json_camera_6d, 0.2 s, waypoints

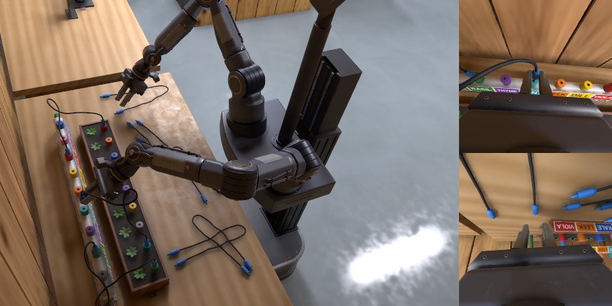R -433 -208 1755, -60 74 29, 61 67 -43, 27. L -433 135 1319, -79 58 20, -41 -74 54, 13. Base. Camera 1326, 13 -63 -76
{"right": {"position": [-0.433, -0.208, 1.755], "rotation": [0.516, 0.085, 0.853, 0.608, 0.665, -0.434], "gripper": 0.027}, "left": {"position": [-0.433, 0.135, 1.319], "rotation": [-0.463, -0.343, -0.817, -0.408, -0.736, 0.540], "gripper": 0.013}, "base": [0.000, 0.000, 0.000]}

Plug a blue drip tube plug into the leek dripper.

{"right": {"position": [-0.435, -0.202, 1.762], "rotation": [0.523, 0.107, 0.845, 0.595, 0.664, -0.452], "gripper": 0.027}, "left": {"position": [-0.434, 0.136, 1.319], "rotation": [-0.464, -0.343, -0.817, -0.408, -0.735, 0.541], "gripper": 0.000}, "base": [0.000, 0.000, 0.000]}
